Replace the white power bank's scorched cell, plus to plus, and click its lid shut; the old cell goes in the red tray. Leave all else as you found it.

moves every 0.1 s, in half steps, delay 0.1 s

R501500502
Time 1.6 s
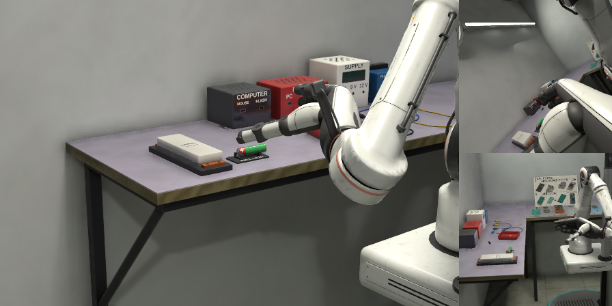C516 R518568563428519567562473574137t521485675i530648677m506649678r482650673l460647646e595506559

Ri499500500m500497500
Ri497500500m500473498r500485502l500497502
Ri494500500m501437479r501441491l502469509
Ri493500499m502422446r502416458l509424494
Rm503443438r503428424l511413455
Rm502476455r501466432l506444432
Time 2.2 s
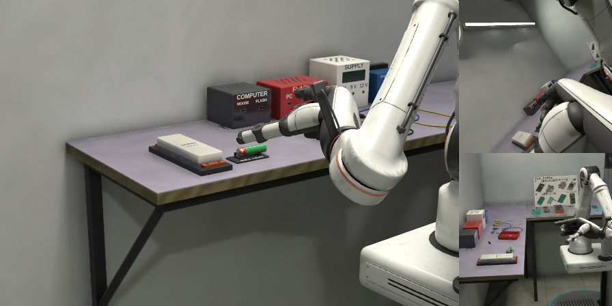C516 R518568563428519567562473574104t521484675i523646677m507574642r484575649l466591651e595506559

Rr501493463l502483450
Rm500498491r501500491l501500480
Ri499501500m500500494r501500498l501501494
R494500515495502496500t500506501i499496500m500500495l501501495
R485502534487506492500t500511501i500490500r500500499
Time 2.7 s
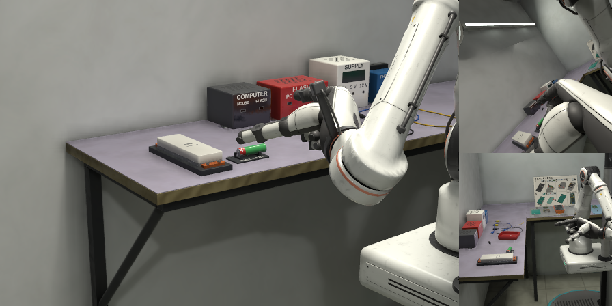C516 R518569563429520567562473574097t521484675i521644678m508562607r486557595l470555587e595506559

R475506554477510490500t500513501i500488500
R467510567470514487500t500513500i500489500
R464512572468514484500t500513500i500488500
R462512573467514482500t500513500i500495500
R463512575467514482500t500506500i500496500
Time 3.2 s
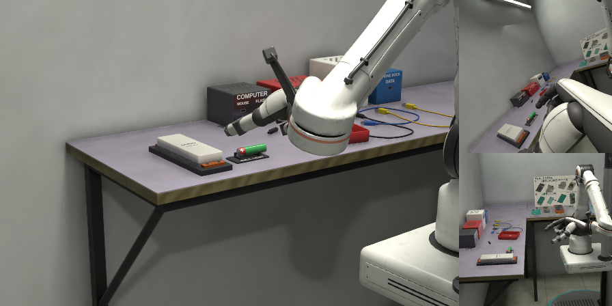C516 R510573579440543567567482572068t522505676i521625678m509562606r486557594l470555585e597504567

R465510576467514482500t500505500i500497500
R463510575468514484500t500503500i500495500m500500499r500500499l500500499
R462512576468514484500t500512500i501487500m500500496r500501496l500500497
R462512576468514484500t500503500i500497500m501500500r500501500l500500499
R463512577468514484500t500499500i500503500m500500501r500500501l501500501
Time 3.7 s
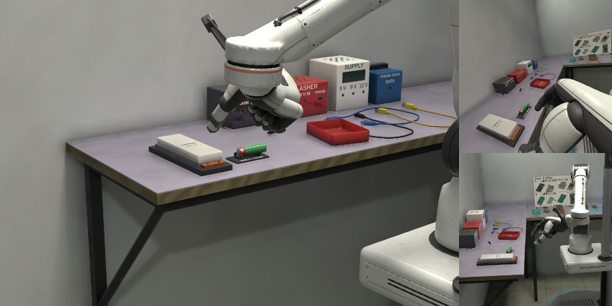C516 R500578599457570557575492566051t522516677i522615678m509562603r486557592l469555583e596503574

R463514577468514484500
R461514579468514484500
R464512572471512484500
R469512563473510488500
R481508544482508493500
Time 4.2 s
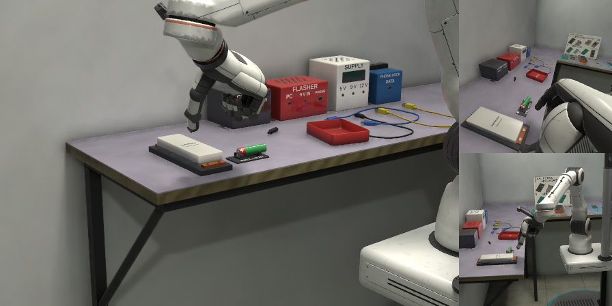C516 R491583617476589538582498557058t522513677i522621678m509562605r486557594l470555585e583506578

R494502519
hold
hold
hold
hold
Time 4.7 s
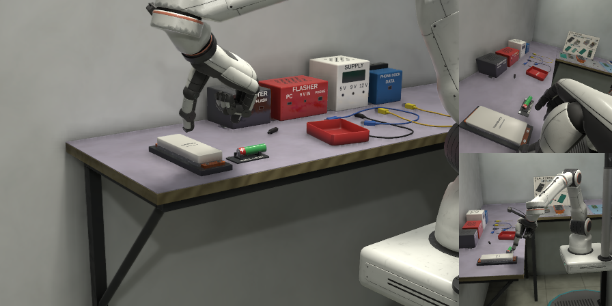C516 R489584621479592534584499555058t522513677i522621678m509562605r486557594l470555585e579508580

hold
R503496500
hold
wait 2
R492504519
R477512540500498500500
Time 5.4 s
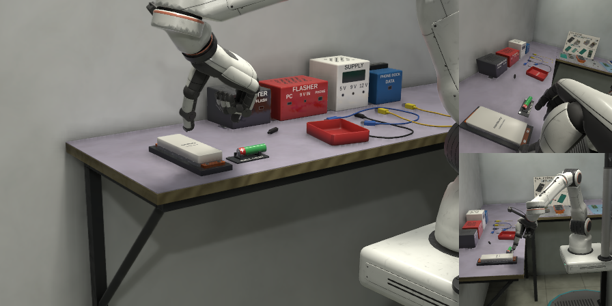C516 R489583621479592534584499555058t522513677i522621678m509562605r486557594l470555585e579508580

R467520557
R462524566500498500500
R463532570500496500500
R463536565
R473540548
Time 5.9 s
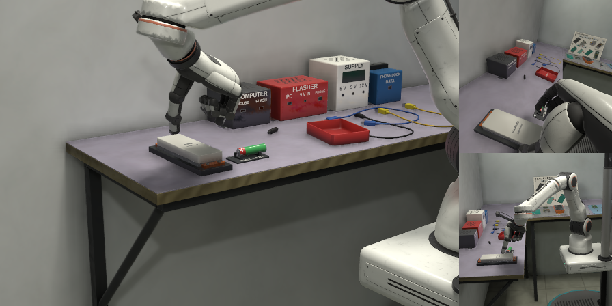C516 R480589636479592534583498556058t522513677i522621678m509562605r486557594l470555585e570512585

R484538532501498502500
R494522515
hold
R503498498
hold
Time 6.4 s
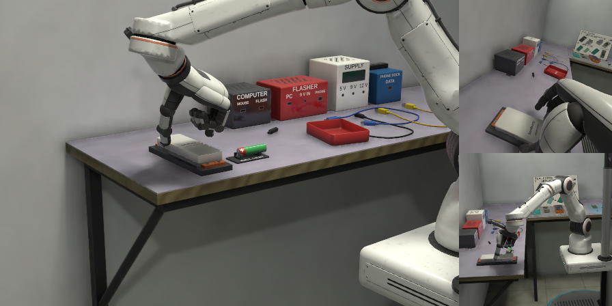C516 R475597644479592534582498557058t522513677i522621678m509562605r486557594l470555585e564516587

hold
hold
R505520504t500505500i500496500
R506540505500502500500
R505534504t500505500i500495500
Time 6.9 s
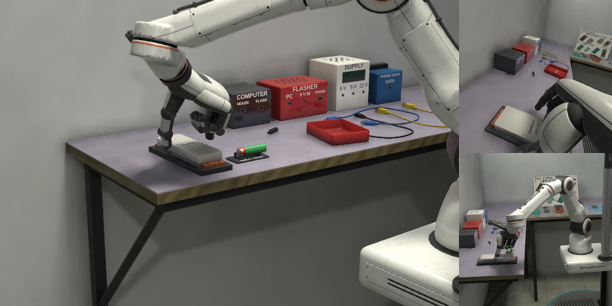C516 R476600644479592534582498557055t522514677i522619678m509562605r486557594l470555585e564516587

Rt500504500i500495500
Rt500504500i500495500
Rt500504500i500495500
Rt500504500i500495500
Rt500504500i500495500
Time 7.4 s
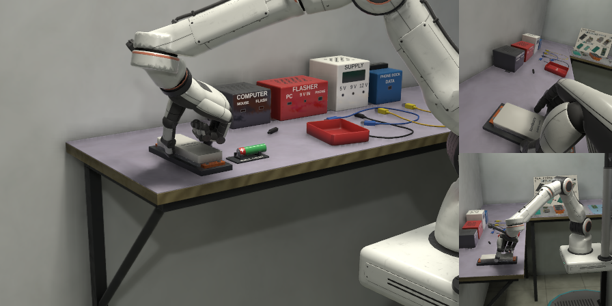C516 R476603644479592534582498557045t522521677i522612678m509562605r486557594l470555585e563517588

Rt500504500i500495500
Rt500504500i500495500
Rt500504500i500495500
Rt500499500i500495500
Ri499495500
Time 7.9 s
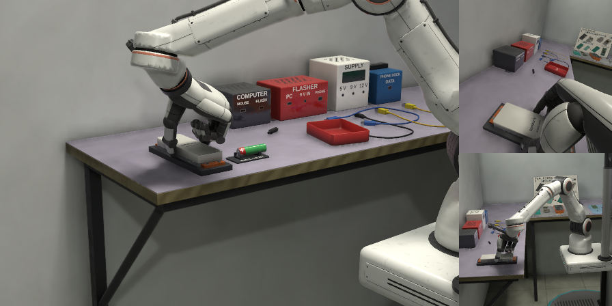C516 R476603644479592534582498557037t522525677i522604678m509562605r486557594l470555585e563517588

Rt499501500i499499500
Rt500515498i501487497m500500498r500500498l500500498
Rt502529494i503474493m500500495r500500496l500500496
Rt503538491i505465489r500500496l501500496
Rm500500495r500500496l501501496
R503496500t503537490i505465489m500500496r500500496l501501496
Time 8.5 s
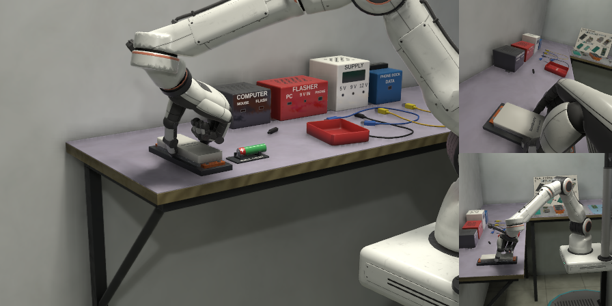C516 R476603644479592534582498556034t522527676i522601678m509562600r486557590l470555581e563517588

R503492500m500500496r500501496
R503488500m500500496r500501496l501501497
R503482500t503537491m500500496r500501496l500501497
R503482500m500500496r500501496l500501497
R501480502m500500496r499501496l500501497
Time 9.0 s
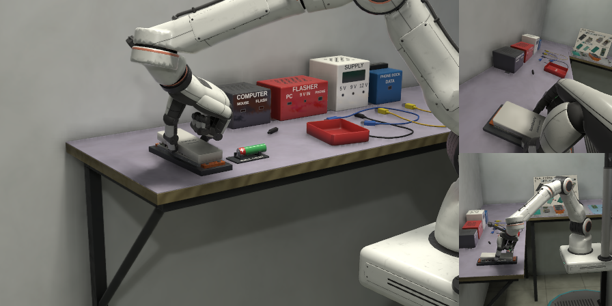C516 R476601644479592534583498556033t522527676i523601678m509562594r486558584l470557576e563516588

R501478502
R502478499m500501497r499502498l500501498
R502478499
R502484499
Rm500501499r500502499l500501499
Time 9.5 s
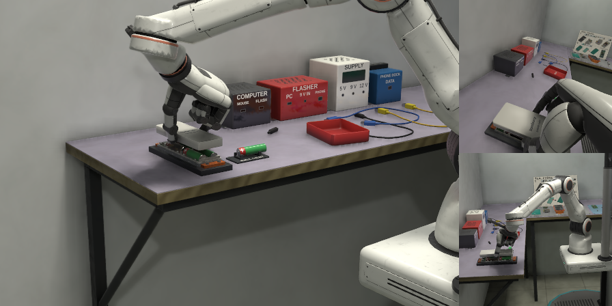C516 R476596644479592534582498557034t522527676i523601678m509563589r486560580l469559573e565516588

R503498500
hold
R499498498
R477498482
R452498466498502501500
R430500453
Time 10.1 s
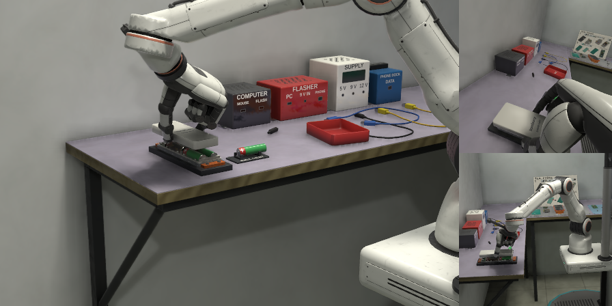C516 R472595642479592534583499556034t522527676i523601678m509564589r486561579l468560572e563517587

R418506447
R425528449500500500500
R442548459
R468554477498500501500
R490544493
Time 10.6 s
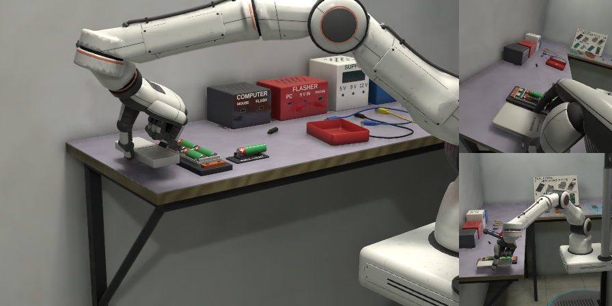C516 R454603629480592533583498555034t522527676i523601678m509564588r486561579l468560572e545532584

R501522502t504537490i503465489
hold
hold
R503504500
Rt502528494i504473493
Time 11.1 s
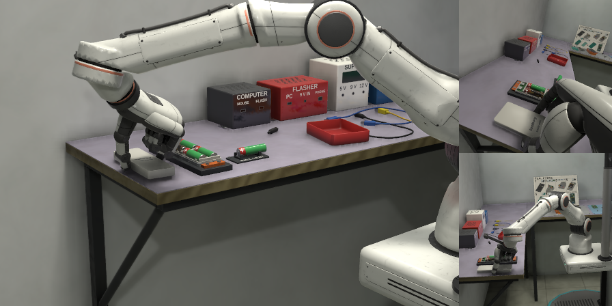C516 R453607629479592533583499555034t523528676i520602678m509564588r486561579l468560572e544534583

Rt500509499i501491499
R504502502t499499500i500501500
R504500502t499498500
Rt500498500i501501500
Rt500497500i501501500
R503496500t499494500i500505500m500499503r500499502l500499502
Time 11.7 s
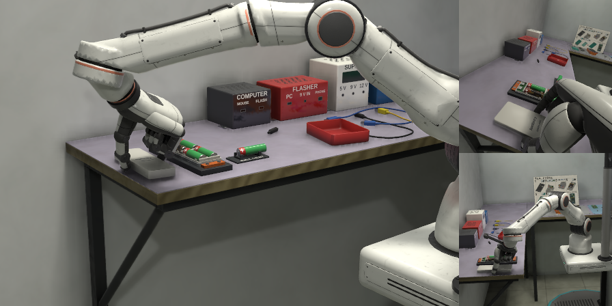C516 R453607629479592533583499555037t523526676i520605678m509564588r486561579l468560572e544534583

R503482500t499492500i500507500m500499508r500500505
R504464502t498495500m500499508r500498505l501498506
R512450506t499499500i501503500m500500509r500497509l502497508
R518450511m500500508l501498505
R517466510t500502500m500499507r500501505
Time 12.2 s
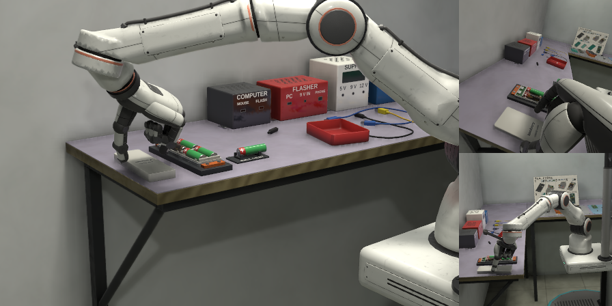C516 R454600629479592533583499555047t521519676i521612678m509563597r486559586l469557578e545533583

Rm500499505r500500503l500500502
Rr500500503
hold
Rl501500502
Rt500496501i500505501
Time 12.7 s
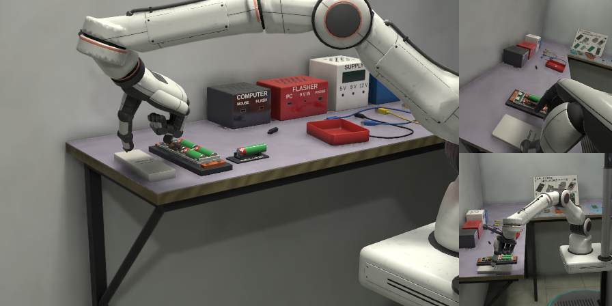C516 R456596631480592533583499555045t521521676i521612678m509562605r486558593l469556582e547530584

Rt500485502i499517502
Rt500473501i500524501l500499501
Rt500471499i500529497r500499501
Rt500478497i501520496
hold
hold
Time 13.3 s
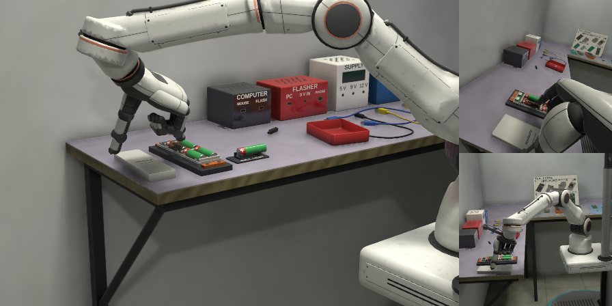C516 R456596631480592533583499555093t521489676i521645677m509562605r486557594l469555584e547530584

hold
R514496512t501506501i500491502
R526494525t500512501i499485502
R532492533500500500500t500516501i500483501
R533494530500500497500t500513500i500487500
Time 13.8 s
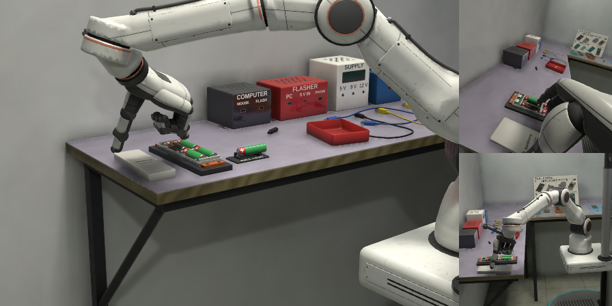C516 R458596633480592533583499555089t522491676i521640678m509562605r486557594l469555584e549528585

R529494528501500494500t500512500i500489500
R525496524501500494500t500513500i500487500
R523498520502502493500t500514500i500487500
R522500519502502493500t500512500i500488495
R516502515501500492500t500509497i500488486
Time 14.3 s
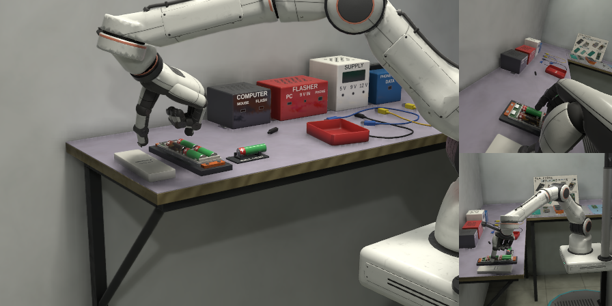C516 R465595641483593534583495555056t521512677i521618678m509562605r486557594l469555584e553525587

R514502515501500492500t500509491i502487479
R511504512501500492500t500510484i502489484
R512504509501500492500t501507485i502490492
R509504508502500493500t500503491i501490498
R506504505502500493500t502506493i502488500
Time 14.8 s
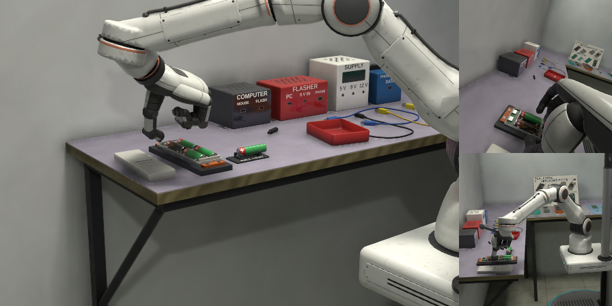C516 R469597645490593534582488555030t522529662i524598657m509562605r486557594l469555584e552526589

R505504504503500490500t502511495i501495500
R505504504503500490500t502511496i501495500
R504506502502500493500t501508499i500497500
R503504500501500494500t500507500
R501504502501500494500t500499499i500498499
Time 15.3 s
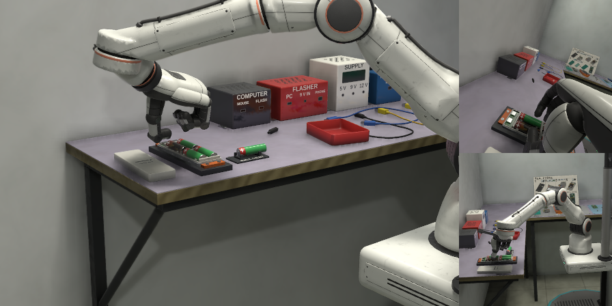C516 R470599646498593536581481555013t524540655i525587657m509561605r486557594l469555584e549529589

R501504502501500494500t500505497i501491496m500500497r500501497l501501498
R503502500502500496500t500502500i500499500m500500501r500501500l501500500
R502500499500500497500t500505501
Rt501503500i500500501m500501501r500499500l500500501
R503500500502500499500t500502500i499502500m500501501r500499500l500500501
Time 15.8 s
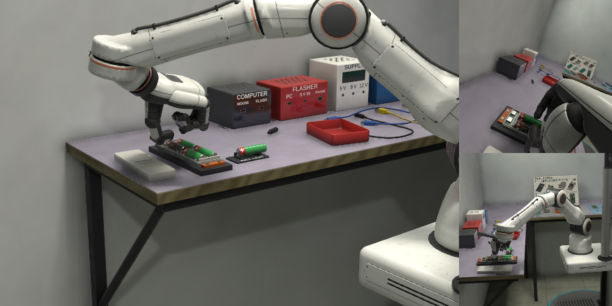C516 R470600646502593537580477555006t524546654i526584656m509561605r486558593l470555584e547531589

hold
R503498500500500500500m500500501r500500501
hold
hold
R503510500491502494500
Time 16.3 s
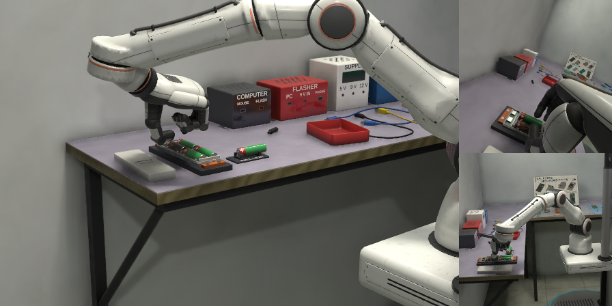C516 R470600646502593537580476555005t524548654i525586656m509562606r486557594l470555585e546532589

R502524503484504489500
R501534504486504491500
R501534502491502494500
R503520498
R504506499
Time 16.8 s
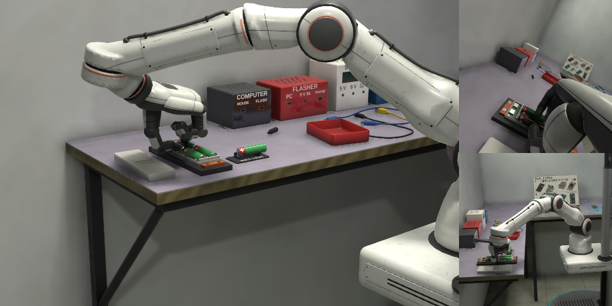C516 R470607646510596528580476555005t524548654i525586656m509562606r486557594l470555585e542538592

Rt500499501i500500501
hold
Rt499501501i500499501
R503502500t499504501i500496501
hold
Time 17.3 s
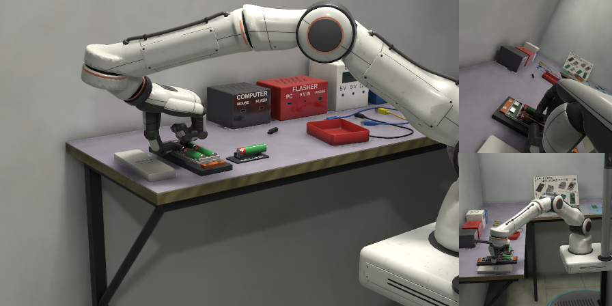C516 R470607646509596528580476555004t525548654i525585656m509562606r486557594l470555585e542538592

Rt500503501i500501500
Rt500501499i500497498m500500499r500500499
Rt501507497i502492496m500500496r500501496l501501497
R506502501t502511494i503486493m500499495r500500496l501501496
Rt502513494i503485493m500500495r500500496
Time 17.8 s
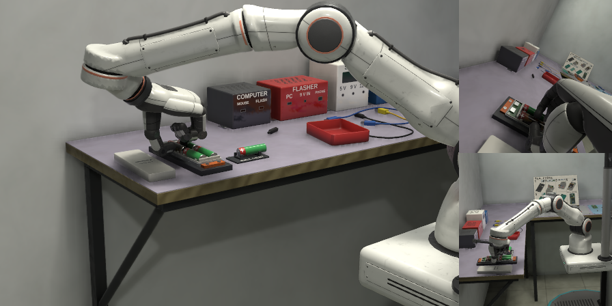C516 R470607646510596528580476555002t525550654i526584657m509562603r486557592l470556583e542538592

Rt501514494m500500495r500500496l501501496
Rm500500495r500500496
Rm500500496r500500496l501501497
Rm500500496r499501496l500501497
Rm500500496r499501496l500500497
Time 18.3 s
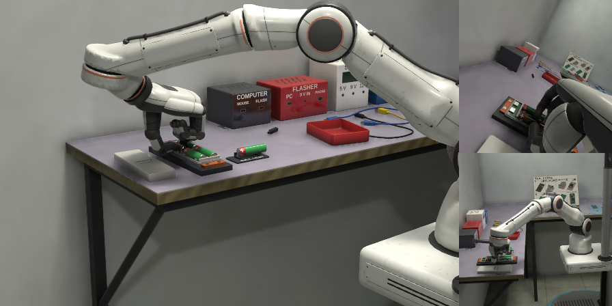C516 R470607646509596528580476555001t525550654i526584657m509562596r486557586l470557578e542537592

Rm500500496r500501496l500501497
R503498500m500501496r500501496l500501497
R503494500
R503492500m500502498r499502498l500501498
R503490500
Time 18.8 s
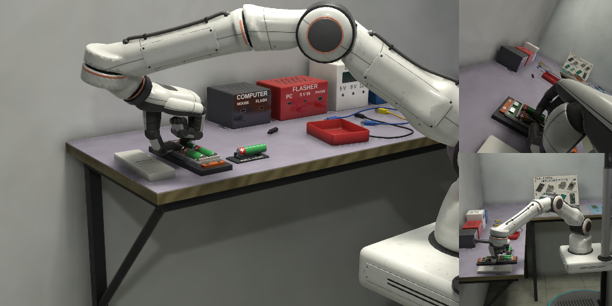C516 R470607646510596527580476555002t525550655i526584657m509563590r486558580l469559573e542538592

R503488500
R503490500r500502499
R503492500
R503490500
R502486499
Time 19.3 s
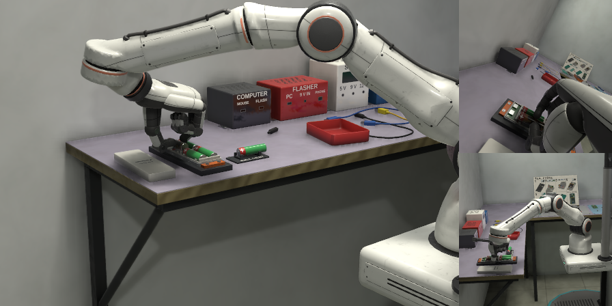C516 R470605646510596528580476555002t524550655i526583657m509564589r486561579l469559572e542537592

R502484499
hold
hold
R503498500
hold
R506492501
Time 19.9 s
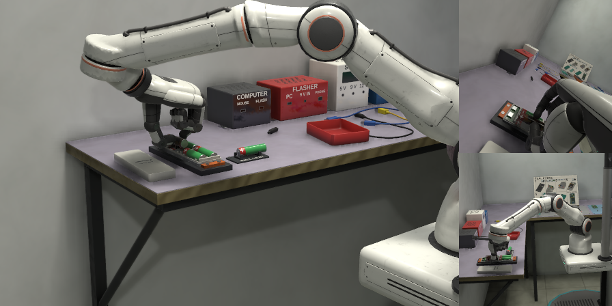C516 R470602646510596528580476555002t524550655i526583657m509564589r486561579l469559572e542537592

R515472504
R528452511500498503500
R552452526498492504500t502513494i502487493
R574468535498488504500
R587482540499484506500
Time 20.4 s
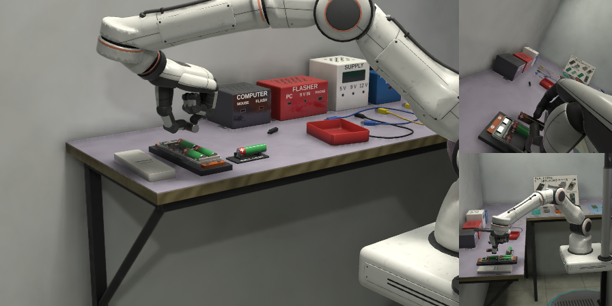C516 R478595650507596527578478559002t525550655i526583657m509564589r486561579l469559572e550528592

R594490542498480507500i502488493
R598496544496478508500
R600498547496478508500
R603498548496478508500
R602498546497478510500
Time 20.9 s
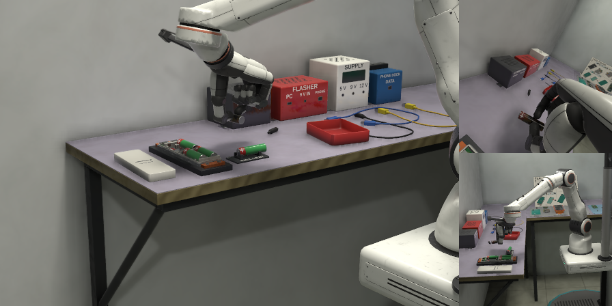C516 R502594663494597524566485574002t525550655i526583657m509564589r486561579l469559572e579508591

R603498548499478508500
R602496546498480507500
R601496549498478507500
R601498549499478508500
R604500550497478510500
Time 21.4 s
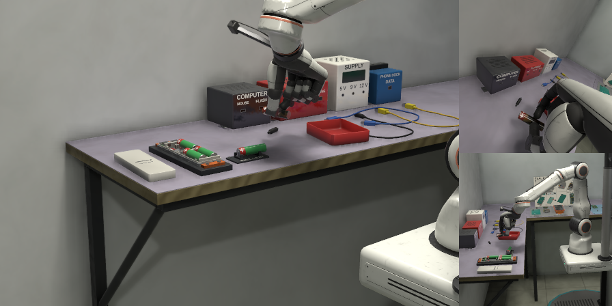C516 R528594676481596519549493587002t525550655i526583657m509564589r486561579l469559572e609501583

R601498549496478508500
R600498550498478507500
R596502548499480508500
R585508541499482508500
R571518535499484506500
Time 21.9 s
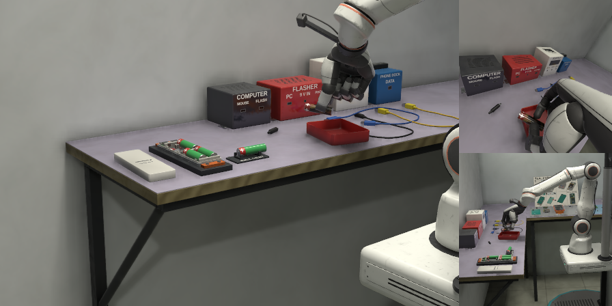C516 R554594688469595510531500595002t525550655i526583657m509564589r486561579l469559572e622502568

R548520524502488503500
R522512513
R508502504502500499500
hold
R501498502
